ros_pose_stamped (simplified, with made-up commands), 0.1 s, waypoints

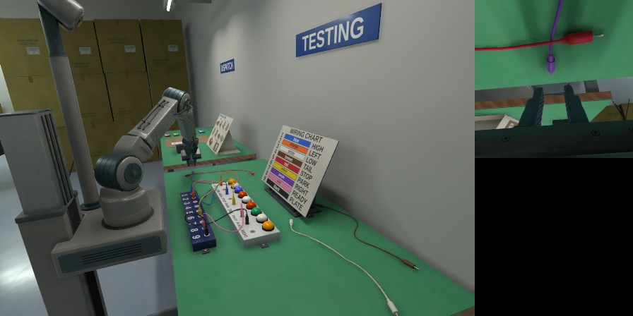R 357 653 62, 3 64 -77, -100 4 -1, 27. Base. Camera 196 -852 514, 28 92 -28, 95 -30 -6
pose: {position: {x: 0.3574, y: 0.6533, z: 0.0615}, orientation: {x: -0.652, y: 0.678, z: 0.232, w: 0.249}}
gripper: {position: 0.0274}
base: {forward: 0.0000, left: 0.0000, turn_left: 0.000}

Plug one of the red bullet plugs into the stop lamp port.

pose: {position: {x: 0.3554, y: 0.6499, z: 0.0624}, orientation: {x: -0.675, y: 0.661, z: 0.222, w: 0.240}}
